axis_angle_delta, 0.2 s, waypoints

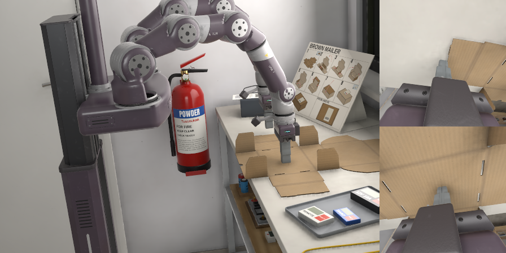R 498 -20 15, 0 0 -100, -1 -100 0, 0. L 504 279 36, 2 0 -100, 0 -100 0, 0. Base. Camera 160 -1659 676, 2 95 -30, 99 -6 -10

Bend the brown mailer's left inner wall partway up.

right position: 0.0 0.0 -0.2; rotation: 0.65 -0.75 0.16 0.2; gripper: 0.5
left position: -0.8 0.9 -0.4; rotation: -0.04 1.00 0.03 0.6; gripper: 0.0
